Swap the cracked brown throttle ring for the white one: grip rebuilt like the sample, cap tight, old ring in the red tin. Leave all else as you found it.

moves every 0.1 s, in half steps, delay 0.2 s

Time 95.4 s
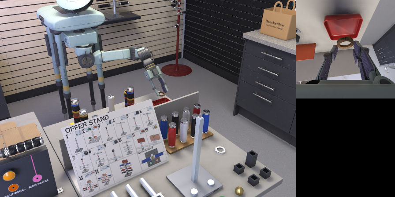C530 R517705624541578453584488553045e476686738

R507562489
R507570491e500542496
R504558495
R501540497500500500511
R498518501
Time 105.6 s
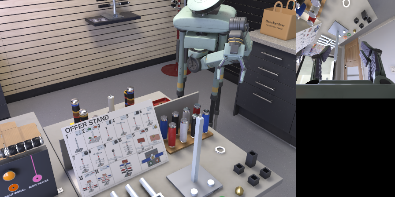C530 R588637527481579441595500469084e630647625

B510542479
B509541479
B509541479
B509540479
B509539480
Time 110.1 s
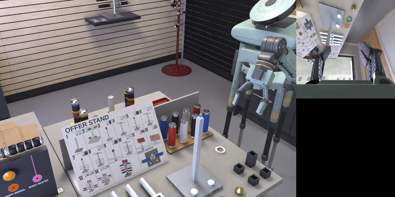C530 R590641475459579454574499432083e672650545

R500584554498516497500
R500584554498516497500
R500586554498516497496
R499586552499514498500
R500584551498514497497
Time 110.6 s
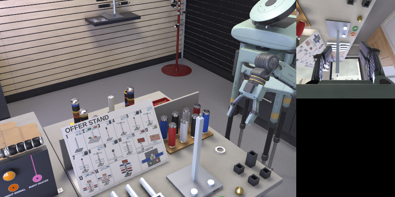C530 R590663489455578457564494423078e687665545

R500586554498516497500e532562507
R500584554498516497500
R500586554496516498500
R500584551496516498495
R499586552498516497500
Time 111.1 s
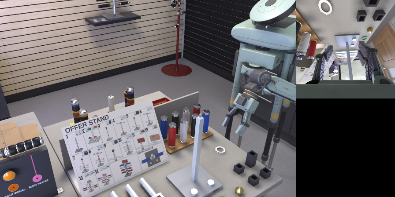C530 R589686503451578461553491416072e697681547

R499582552498514497497
R501568544497512499500
R501552532499510498500
R500528519
hold
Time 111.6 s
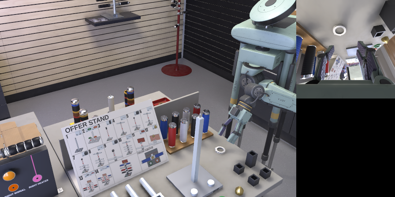C530 R589708517448578465541486410066e704695551

R500500500500500500500
hold
R499504498500500500497
R492518498
R483532494500500500495
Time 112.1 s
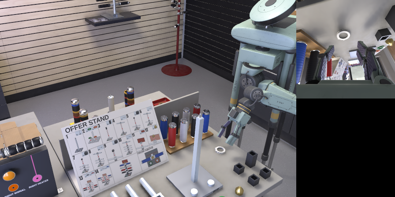C530 R589712519448578466539486409066e705697552

R478542490e484528493
R478546490
R485538495
R493528500
R498514501
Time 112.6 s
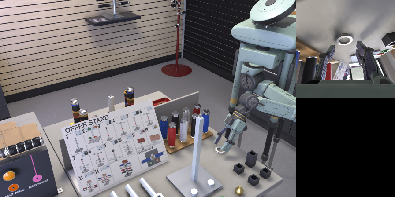C530 R584721517448578466539486409061e702702551

hold
hold
R500500500500500500480
hold
hold
hold
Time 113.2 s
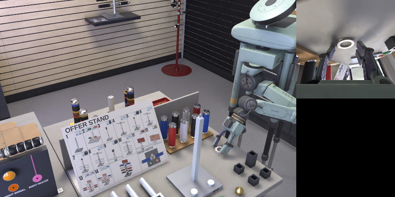C530 R584724517447578466539486409061e701704551

hold
hold
hold
hold
R500476500
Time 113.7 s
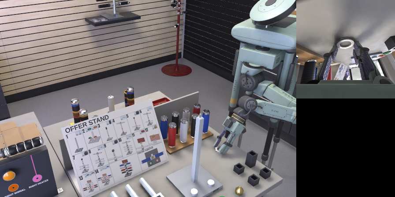C530 R584724517447578466539486409045e701704551

R499450498
R500428500
R500416500
R496410500e481450484
R489408502500498500500
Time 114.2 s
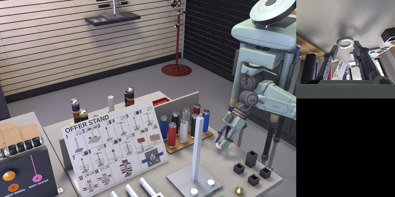C530 R584715517448578465539486409045e700697549

R481410507500494500500
R471412510500490500500
R458418511500486500500
R445424514500484500500
R437434519498482501500
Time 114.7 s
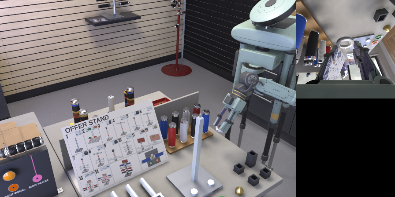C530 R580690518449578464543486411044e693681545

R427440523498478501500
R421450524498476501500
R415458525500474500500e396432497
R415464525501474502500e392444502
R414464528499474503500e380466502
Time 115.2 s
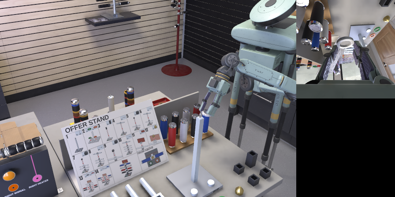C530 R562673524457578455558486420044e671659541

R428472524498478501500e396482506
R447480517498484501500e426480512
R472488508498492501500
hold
R500500500500500500500
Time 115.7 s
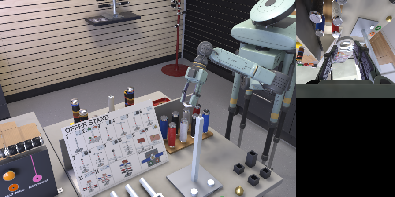C530 R542665530468578447574486434044e644649543

hold
hold
hold
B500498501
B499497502
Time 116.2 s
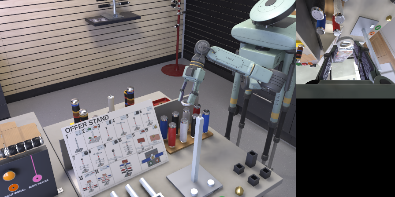C530 R541664530468578446575486435044e643648543

B499495502
B499494503
B499493504
B498491504
B498490505
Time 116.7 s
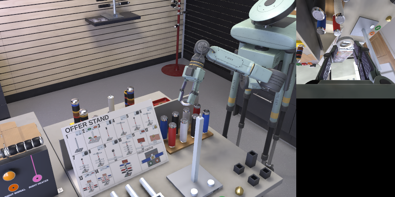C530 R541664531468578446575486436044e642648544

R500500500 B498489506
B498487507
B497486507
B497485508
B497484508
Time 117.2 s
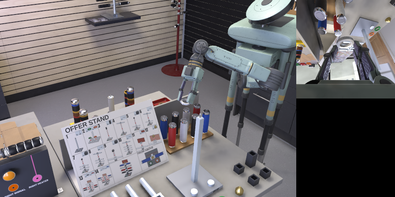C530 R540664532469578445577486437044e641649548

B496482509
B496481509
B496479510
B496479511
B496477512
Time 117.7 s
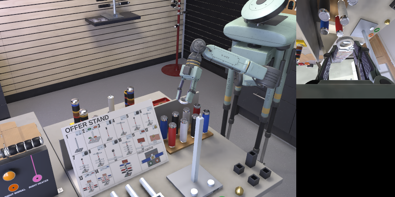C530 R539664535471578444579486440044e639649554

B496476512
B495475512
B495474513
B495473514
B495472515
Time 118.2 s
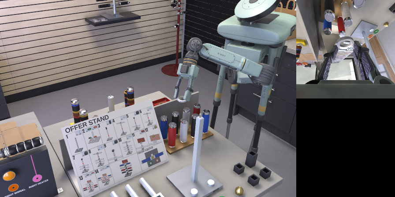C530 R537664538474578443581486443044e636649562

B494471515
B494469515
B494468516
B494467517
B494467517
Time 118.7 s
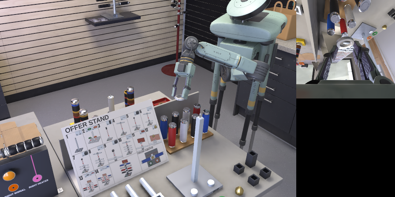C530 R534664543477578442584486448044e633649572

B494466517
B493464518
B493463518
B493463519
B493462520
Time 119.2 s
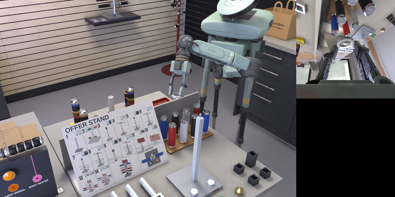C530 R531664547481578440587486453044e627649583

B493461520
B493460520
B493459520
B493459521
B492458522
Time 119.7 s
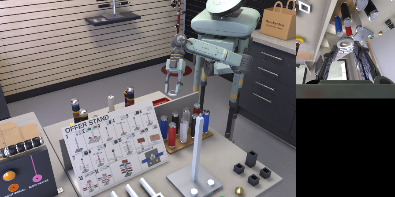C530 R527664553485578439591486460044e620649595

B492458521
B492456522
B492456522
B492456522
B492456522
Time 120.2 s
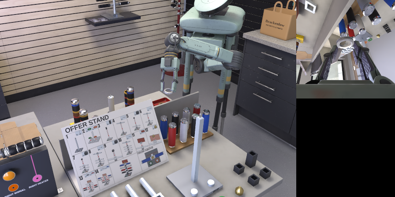C530 R522664558490578438593486467044e611649608

B492455523
B492455523
B492454523
B492453523
B491453524
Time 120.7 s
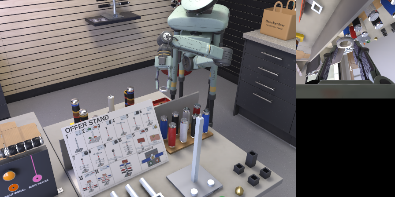C530 R516664563495578437596486475044e601649620

B491454524
B492454523
B492452524
B492451524
B491452524
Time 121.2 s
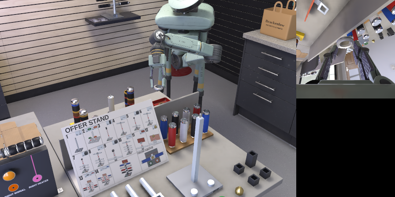C530 R509664568501578437598486484044e589649633

B491453524
B491452525
B492453524
B492453524
B492453524
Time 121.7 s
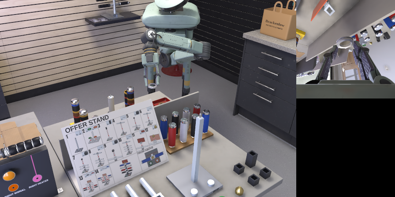C530 R502664573507578438599486493044e575649644

B491451524
B491453523
B492453524
B492453524
B492454523
